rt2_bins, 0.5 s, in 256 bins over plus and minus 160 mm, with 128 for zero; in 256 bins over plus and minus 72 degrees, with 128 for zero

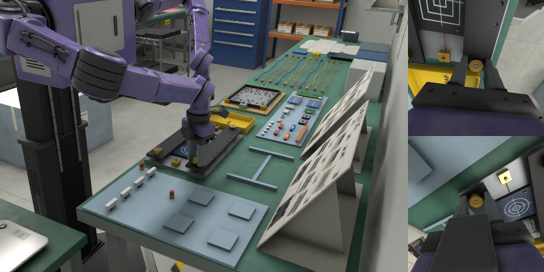R 427 32 56, 0 0 -100, -93 36 0, 35. L 290 322 55, 0 0 -100, -100 4 0, 35. Base. Camera 846 -834 597, -38 82 -44, 90 44 4

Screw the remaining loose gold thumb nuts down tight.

0 128 128 128 128 128 128 220 128 128 128 128 128 129 222 128 128 128
